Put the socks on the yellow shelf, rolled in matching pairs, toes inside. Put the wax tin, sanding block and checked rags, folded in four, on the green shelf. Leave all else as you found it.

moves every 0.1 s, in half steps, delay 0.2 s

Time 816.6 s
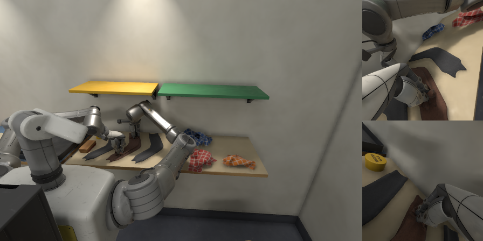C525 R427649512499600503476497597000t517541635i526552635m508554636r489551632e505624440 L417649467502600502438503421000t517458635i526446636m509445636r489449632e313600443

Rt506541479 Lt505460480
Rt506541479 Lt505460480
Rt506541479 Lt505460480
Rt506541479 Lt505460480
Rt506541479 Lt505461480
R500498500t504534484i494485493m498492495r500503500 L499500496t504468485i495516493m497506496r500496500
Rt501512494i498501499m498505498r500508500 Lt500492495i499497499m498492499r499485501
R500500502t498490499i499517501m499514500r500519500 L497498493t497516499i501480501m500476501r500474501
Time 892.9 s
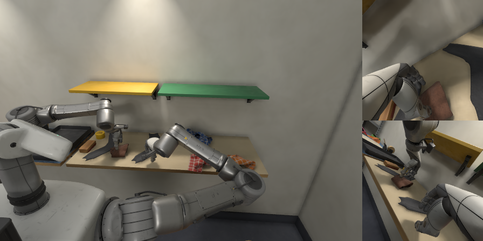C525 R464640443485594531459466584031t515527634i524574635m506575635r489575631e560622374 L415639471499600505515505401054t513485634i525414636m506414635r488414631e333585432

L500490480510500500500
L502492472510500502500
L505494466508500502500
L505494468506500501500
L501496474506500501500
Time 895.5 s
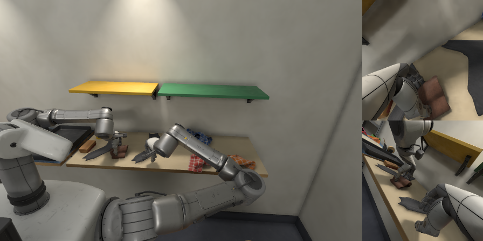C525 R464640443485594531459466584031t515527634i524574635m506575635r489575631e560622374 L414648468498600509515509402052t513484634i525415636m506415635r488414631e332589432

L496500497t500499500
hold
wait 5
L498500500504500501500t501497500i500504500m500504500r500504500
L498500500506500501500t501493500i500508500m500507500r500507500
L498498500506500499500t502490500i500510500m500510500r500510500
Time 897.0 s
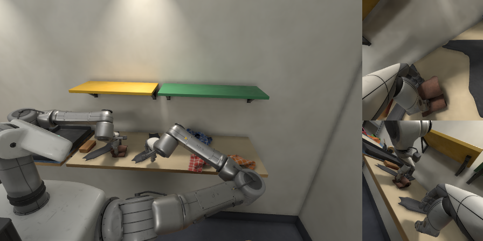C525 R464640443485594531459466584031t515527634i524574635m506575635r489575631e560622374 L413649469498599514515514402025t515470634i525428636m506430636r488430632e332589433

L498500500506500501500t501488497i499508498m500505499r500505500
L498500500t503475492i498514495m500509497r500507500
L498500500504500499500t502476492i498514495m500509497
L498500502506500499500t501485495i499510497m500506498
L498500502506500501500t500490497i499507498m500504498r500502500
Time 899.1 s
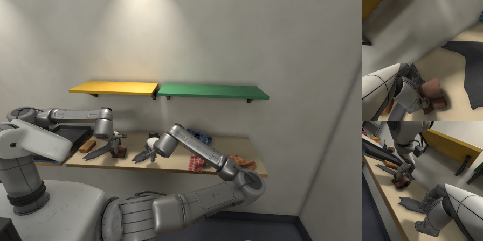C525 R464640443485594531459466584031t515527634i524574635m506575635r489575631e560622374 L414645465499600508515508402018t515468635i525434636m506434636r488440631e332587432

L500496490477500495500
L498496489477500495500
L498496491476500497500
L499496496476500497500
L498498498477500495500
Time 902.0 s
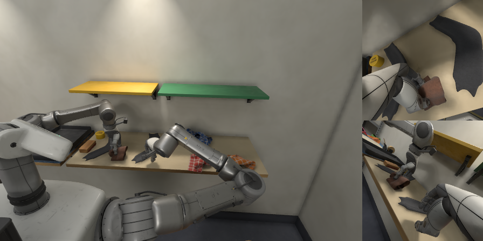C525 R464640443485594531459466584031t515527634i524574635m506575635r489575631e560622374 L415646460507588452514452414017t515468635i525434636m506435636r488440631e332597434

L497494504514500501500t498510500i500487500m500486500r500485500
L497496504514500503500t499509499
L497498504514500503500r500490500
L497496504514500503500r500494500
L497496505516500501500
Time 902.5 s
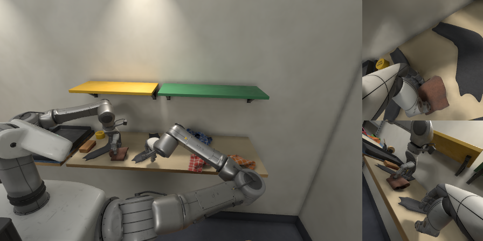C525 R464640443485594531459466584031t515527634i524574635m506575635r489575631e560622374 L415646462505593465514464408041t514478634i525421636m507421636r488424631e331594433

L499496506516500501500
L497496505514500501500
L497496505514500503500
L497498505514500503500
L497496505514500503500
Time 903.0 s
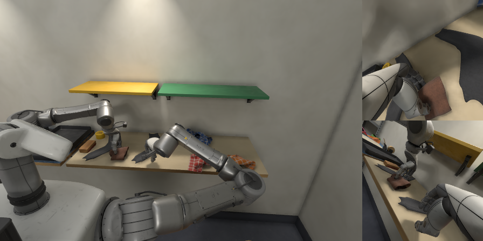C525 R464640443485594531459466584031t515527634i524574635m506575635r489575631e560622374 L414646465504597478515477404042t514479634i525421636m507420636r488420631e331591433

L497496505514500501500
hold
hold
hold
hold
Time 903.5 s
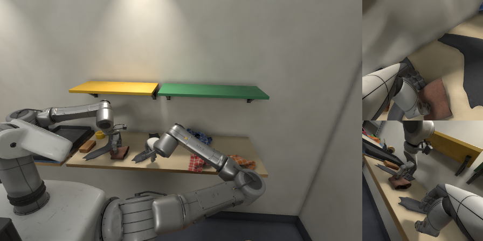C525 R464640443485594531459466584031t515527634i524574635m506575635r489575631e560622374 L414645467502599486515486402042t514479634i525421636m507420636r488420631e331590432

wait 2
L499490496506500501500i499499500m500499500r500499500
L499480496512500502500t499504501i499496500m500496500r500495500
L497472493516500503500t499506501i500493500m500493500r500493500e502488498
L498472491518500502500t499505500
L500474492518500502500
L500478490518500502500
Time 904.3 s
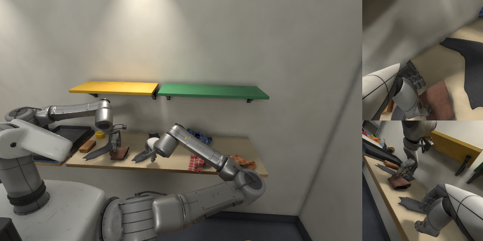C525 R464640443485594531459466584031t515527634i524574635m506575635r489575631e560622374 L414641466501600497515497401053t513484635i525415636m507414636r488414631e331587432

L502486482516500503500
L501490476516500503500
L502492470514500503500
L503494466512500502500
L502496470510500502500
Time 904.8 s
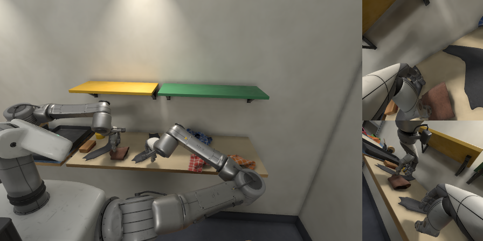C525 R464640443485594531459466584031t515527634i524574635m506575635r489575631e560622374 L415637462498599512515512402055t513485634i525414636m507413636r488413631e332582431

L501496476508500502500
hold
hold
hold
L500500500t500502500i500498500m500498500r500498500
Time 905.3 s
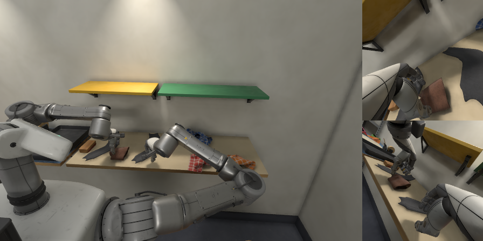C525 R464640443485594531459466584031t515527634i524574635m506575635r489575631e560622374 L415636457497598517515518403055t513485634i525414636m507413636r488413631e334581431

L500502502500502500500t499506500i500494500m500494500r500494500
L499506504500504500500t499509500i500491500m500491500r500491500
L499508506498504500500
L498508508498504498500
L499508506500504498500
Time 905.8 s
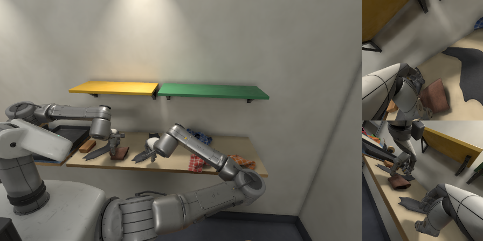C525 R464640443485594531459466584031t515527634i524574635m506575635r489575631e560622374 L416638459497599517513517402071t512492634i525405636m507405636r488405631e334582431

L497510504500504500500
L497510504
L498514502498502500500
L498518500
L498522500498500500500
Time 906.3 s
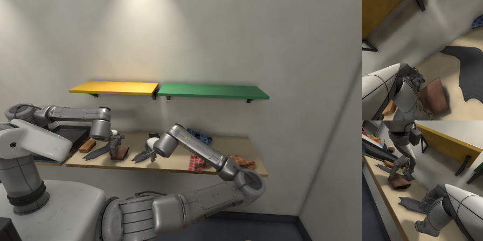C525 R464640443485594531459466584031t515527634i524574635m506575635r489575631e560622374 L416641460498599516510516402073t511494634i525404636m507404636r488404631e333584432

L498524500
L498524498498500500500
L498522498496500499500
L498520500
L498514500
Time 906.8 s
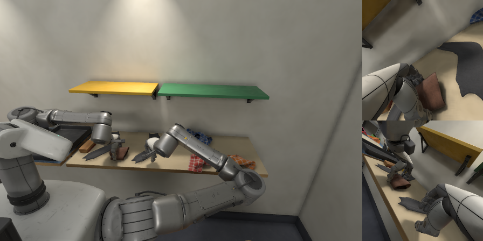C525 R464640443485594531459466584031t515527634i524574635m506575635r489575631e560622374 L416648460498599513510513401073t511494634i525404636m507404636r488404631e333588433

L498506498
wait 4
L498498500t500499500i500499500
Lt501495500i500503500m500504500r500504500
L498498502t501492500i500506499m500507499r500507500
L498498502502500498500t502490500i500510499m500510499r500510500
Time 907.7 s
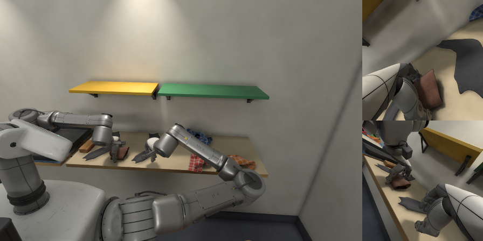C525 R464640443485594531459466584031t515527634i524574635m506575635r489575631e560622374 L416650460498599513510513401073t511493634i525404636m507404636r488404631e333589433

L498500502504500499500t502489500i500510500m500511500r500511500
L498500502t502490500i500511500m500511500r500511500
L498498502502500500500t502491500i500511500m500511500r500511500
L498498502504500501500t501491500i500511500m500511500r500511500
Lt501491500i500511500m500511500r500511500
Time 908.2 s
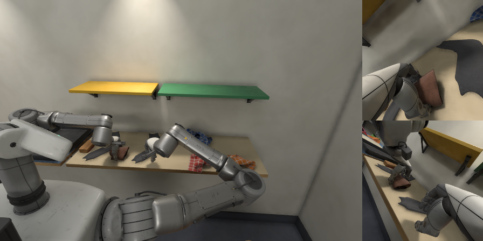C525 R464640443485594531459466584031t515527634i524574635m506575635r489575631e560622374 L416650461499599515510515402044t514479634i525419635m507419635r488419631e333589433

L498498500504500501500t501491500i500504500m500505500r500505500
L498498502t500497500i500504500m500504500r500504500
L500500502504500501500t501496500i500503500
Lt500494498i499504499m500503499r500504500
L498498500504500499500t502480494i498511497m500507498r500505500
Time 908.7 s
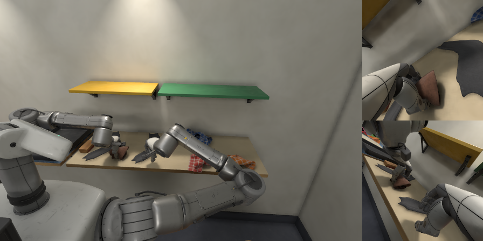C525 R464640443485594531459466584031t515527634i524574635m506575635r489575631e560622374 L415650462498598517510518402025t515470634i525429635m507430636r488430632e333589433

L498498502504500499500t503470489i498516494m500510496r500505500
L498498502504500501500t502477492i499513496m500508497
L498498502504500501500t501483494i499510497m499506498
L498498500504500499500t501486496i499509498m499505499r500501500
L498498502504500499500t500490497i499507498m499504499r500502500
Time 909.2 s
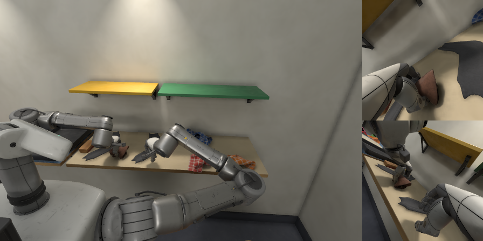C525 R464640443485594531459466584031t515527634i524574635m506575635r489575631e560622374 L415650463498598521510521403012t517462633i525434634m507434634r488436632e334588433

L498500502504500501500t500493498i499506499m500504499
L498500500506500501500t500495499i499504499r500502500
L498498500t500497499i499503499m500503499
L498498502504500499500t500498500i500503500
Lt500499500i500502500m500502500
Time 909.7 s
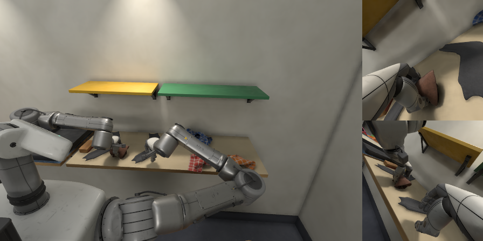C525 R464640443485594531459466584031t515527634i524574635m506575635r489575631e560622374 L415650464497597525510525404015t516464633i525433635m506434635r488438632e334588433

L498500498502500500500i500502500
L498498498t500498500r500501500
hold
Lt500498500
Lr500501499
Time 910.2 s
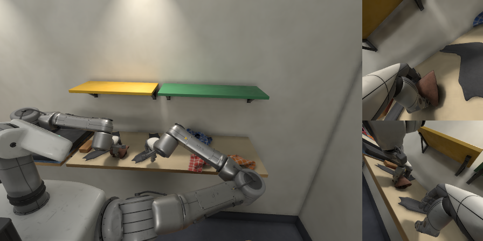C525 R464640443485594531459466584031t515527634i524574635m506575635r489575631e560622374 L415649464497596527510527404017t516467634i525433636m506434636r488439632e334588433

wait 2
L499488496r500501500
L498474491
L498460489500502500500
L499452487
L501446486498502500500
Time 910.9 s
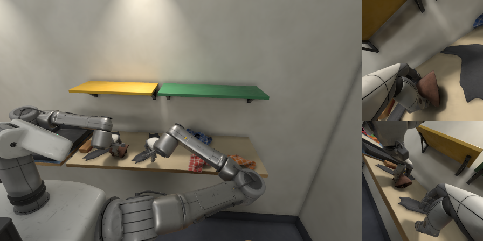C525 R464640443485594531459466584031t515527634i524574635m506575635r489575631e560622374 L415645463497596527509527404017t516468635i525433636m506435636r488440631e334585432

L501442484498502500500
L499440484500504500500
L497438483500504500500
L498434481500504500500
L498430479500504500500
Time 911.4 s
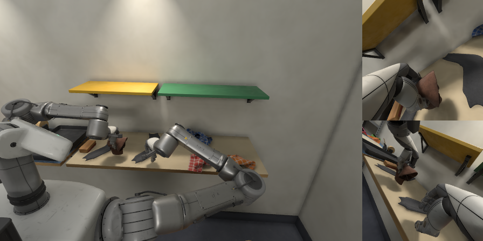C525 R464640443485594531459466584031t515527634i524574635m506575635r489575631e560622374 L416630459498597526506526404017t516468635i525433636m506435636r488440631e332576429

L499426475502504500500
L500422473504506501500
L498418471504506499500
L498416473504506499500
L499416477504506501500
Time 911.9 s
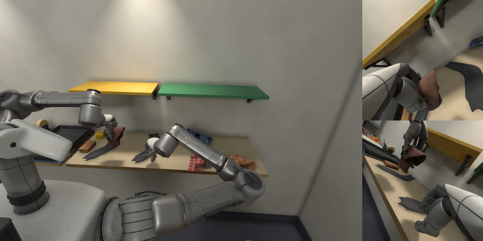C525 R464640443485594531459466584031t515527634i524574635m506575635r489575631e560622374 L416610453500596528502528404017t516468635i525433636m506435636r488440631e330565424

L500416482502506500500
L499416485502506500500
L500416492504506501500
L500414498504508499500
L499410504502508498500
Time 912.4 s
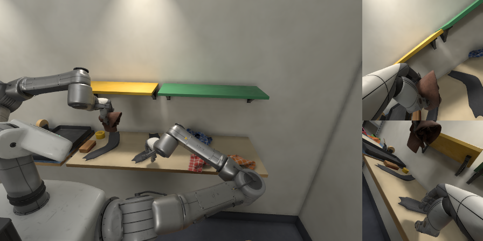C525 R464640443485594531459466584031t515527634i524574635m506575635r489575631e560622374 L416588449501595531496531405017t516467635i525433636m506435636r488440631e329555418

L498408508502506498500
L502408511504506499500
L503412513504506499500
L503416517504506501500
L500428520502506500500
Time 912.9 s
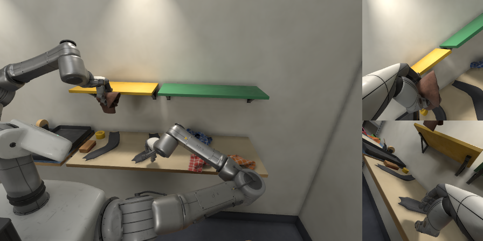C525 R464640443485594531459466584031t515527634i524574635m506575635r489575631e560622374 L417564452503594533491533406017t516467635i525433636m506435636r488440631e329548412

L501442523502506498500
L502456529502506498500
L502464539502506498500
L503468552502506498500
L505472564502506500500
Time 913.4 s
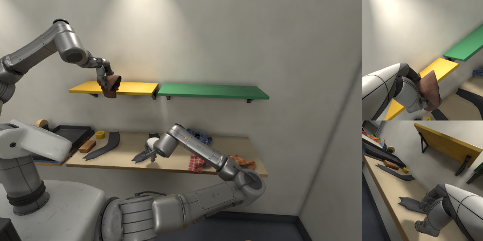C525 R464640443485594531459466584031t515527634i524574635m506575635r489575631e560622374 L419549460505594533486534407017t516467635i525433636m506435636r488440631e332545411

L506476571500506500500
L507480575500506498500
L506484571502504498500
L504490566
L504498558
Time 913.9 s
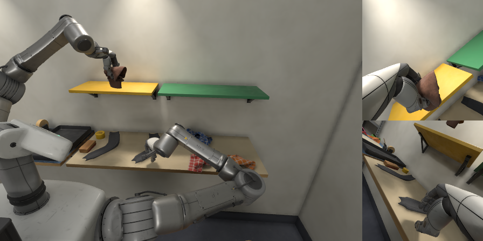C525 R464640443485594531459466584031t515527634i524574635m506575635r489575631e560622374 L421543479507594532481533408017t516467635i525433636m506435636r488440631e340546415

L505504554500502500500
L503508554498500500500
L505512552498500500500
L506512550496500499500
L504512548496500501500
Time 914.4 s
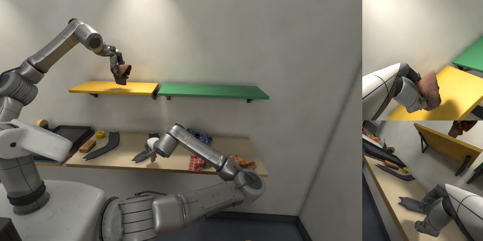C525 R464640443485594531459466584031t515527634i524574635m506575635r489575631e560622374 L422544493506595531480532407017t516467635i525433636m506435636r488440631e347548418

L503512544496500501500
L503514535496500501500
L502510527
L500506520500500500500
L498502510500500500500
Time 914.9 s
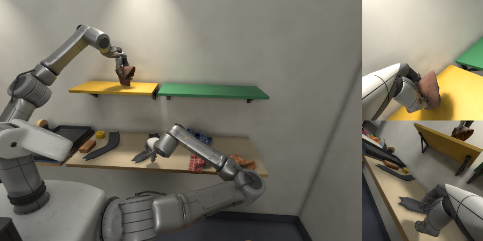C525 R464640443485594531459466584031t515527634i524574635m506575635r489575631e560622374 L424549506506597526480526406017t516467635i525433636m506435636r488440631e359551420

hold
hold
hold
hold
hold
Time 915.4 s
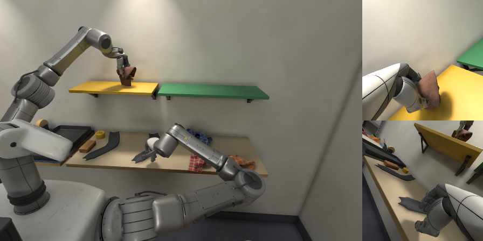C525 R464640443485594531459466584031t515527634i524574635m506575635r489575631e560622374 L424549507505597525480526406017t516467635i525433636m506435636r488440631e361551420

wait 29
L497498495
L495502493498500500500
L495506493496500501500
L496510491494500501500
L496510489491500502500
L494512489491500502500
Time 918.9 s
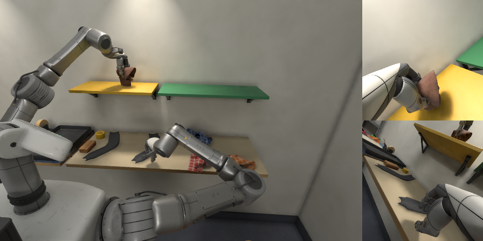C525 R464640443485594531459466584031t515527634i524574635m506575635r489575631e560622374 L424550507505597524480525405017t516467635i525433636m506435636r488440631e361552420

L494512489491500502500
L495512487491500502500
L495512485491500502500
L495512485491500502500
L495512485491500502500
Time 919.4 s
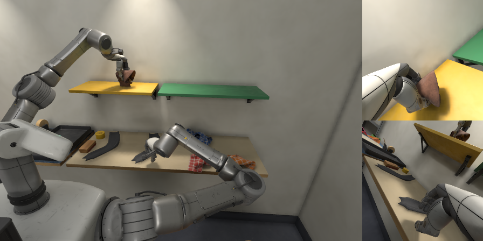C525 R464640443485594531459466584031t515527634i524574635m506575635r489575631e560622374 L423554504503599516479516403017t516467635i525433636m506435636r488440631e361552421

L495512485489500502500
L495512487489500502500
L496512491489500502500
L495512493489500502500
L495510493489500502500
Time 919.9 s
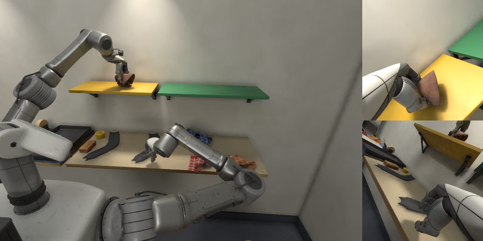C525 R464640443485594531459466584031t515527634i524574635m506575635r489575631e560622374 L423558500501600507479507402017t516467635i525433636m506435636r488440631e362553421

L497508495492500500500
L497506495496500501500
hold
hold
hold
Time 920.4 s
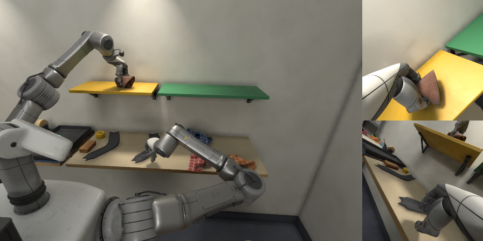C525 R464640443485594531459466584031t515527634i524574635m506575635r489575631e560622374 L422560499500600500479500402017t516467635i525433636m506435635r488440631e365553421

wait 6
L496498497
Lt500502500i500497501m500497501r500495501
Lt498513500i501485501m500484501r500481502
Lt496524499i500476500m500474500r500469501
Lt496524499i500476499r500469499
Li499484499m500483499
Lt499507499
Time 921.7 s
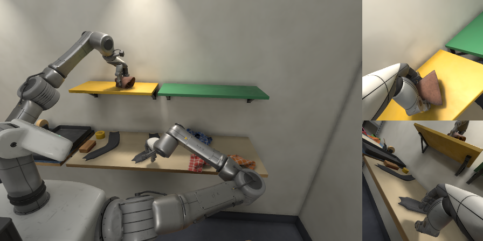C525 R464640443485594531459466584031t515527634i524574635m506575635r489575631e560622374 L422560500500600500479500402052t513484635i525416636m506416636r488417633e365553421

hold
hold
hold
hold
hold
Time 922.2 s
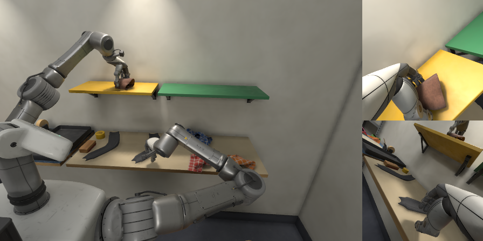C525 R464640443485594531459466584031t515527634i524574635m506575635r489575631e560622374 L422560500500600500479500402074t511494633i524404636m506404636r488403631e365553421

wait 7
L497490495502500498500
L497482493507500497500
L495476493509500498500
L494472491509500498500
L494468491511500498500
L494464489513500497500
L491460484515500497500
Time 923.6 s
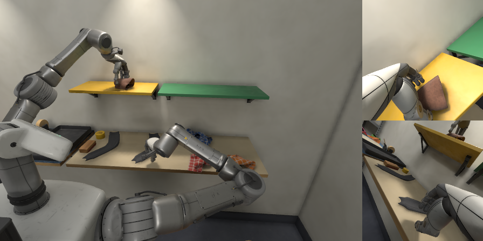C525 R464640443485594531459466584031t515527634i524574635m506575635r489575631e560622374 L422555499501600506479506402074t511494633i524404636m506404636r488403631e362551420

L486456479517500495500
L481454474519500496500e458496495
L476456470519500496500
L474468468513500497500
L475480464509502498500
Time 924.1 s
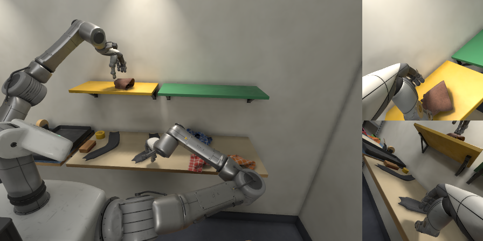C525 R464640443485594531459466584031t515527634i524574635m506575635r489575631e560622374 L419544495504598522480522405074t511494633i524404636m506404636r488403631e351548418

L473492455
L468500446498504500500
L466502438496506499500
L467502434498506500500
L469500434498506502500
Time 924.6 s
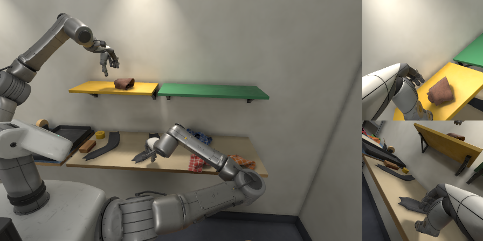C525 R464640443485594531459466584031t515527634i524574635m506575635r489575631e560622374 L412541484506596527478528406074t511494633i524404636m506404636r488403631e337548415

L470500438496506501500
L476502448
L480502461498504500500
L488500477
hold
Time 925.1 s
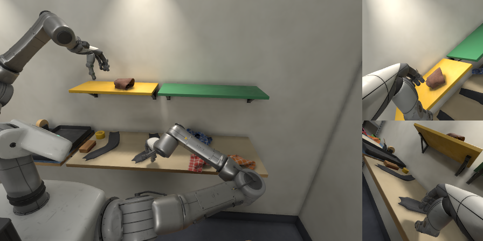C525 R464640443485594531459466584031t515527634i524574635m506575635r489575631e560622374 L406542469507596526474527407074t511494633i524404636m506404636r488403631e326549412

hold
hold
R490498508500502500500t500499500i500501500m500501500 L491512492498502502500t501496501i500501500m500502500r500502500
R482498519498504500500 L483528484498504502500t501493501i500504500m500505500r500505500
R473496529496506497500 L474542478498506500500t502490501i500507500m500509500r500508500
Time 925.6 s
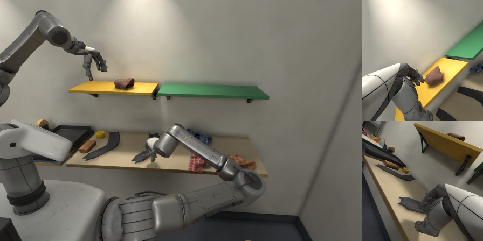C525 R464640443485594531459466584031t515527634i524574635m506575635r489575631e559623375 L405542467507597525473526407074t511494633i524404636m506404636r488403631e324549412

R470496537496508497500 L471550473496506499500t502489500i500510500m500510500r500510500
R465496542496508497500 L468558469496508501500t502491500i500511500m500511500r500511500
R464498546496510497500 L469564465495510503500t501491500i500511500m500511500r500511500
R459498547495510497500 L466568466493510503500t501497500i500505500m500505500r500505500
R457498550494510499500 L466572468494510501500t500497500i500505500m500505500r500505500
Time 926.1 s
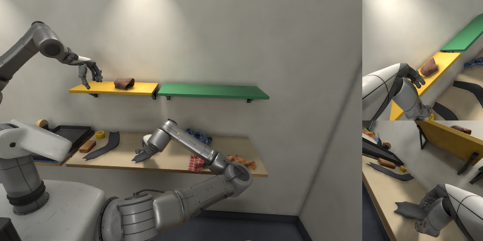C525 R456640453489595528464470588033t515526634i524575635m506575635r489575631e549625391 L398555461508597522467524409048t513481634i524417636m506417636r488416632e311558411

R456498552496510499500 L467574475494510501500t500500499i500501500m500501500
R456498552496510497500 L470572479493510503500t500493499i500505499m500503499
R457496550496510497500 L472570486493510503500t500499500i500502500m500501500
R455498550496508499500 L475568493493510503500t500499500i500502500m500501500
R450500551496508499500e437504548 L476570499495510503500t500492498i500506499m500503499
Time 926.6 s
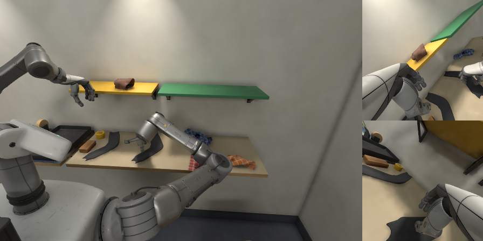C525 R445640467493597524471475593033t515526634i524575635m506575635r489575631e534624407 L390575454508598517459519411035t514475634i524424635m506424635r488423631e298569408

R448500554496508499500e428504548 L477572503495510503500t500499500i501500500m501500500
R443502557496508499500 L475574503493510503500m500499500
R441504559498508500500 L475574503493510503500i500496501
R439504559498508498500 L476574505496510501500
R439506559496506499500 L478574506495510503500t500501500
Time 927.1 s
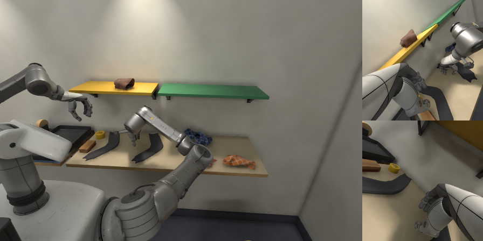C525 R431640482496598519478480596033t515526634i524575635m506575635r489575631e515623420 L383595454506599511450513414032t515473634i525425635m507424635r488423631e289581404

R441506557496506499500 L480572506495508503500
R443506555498506500500e421494526 L487572505495508503500
R447504550498506500500e424498521 L491568504495506503500
R451506547498506502500 L495562505498506502500
R456504544498506502500 L500558508498504502500
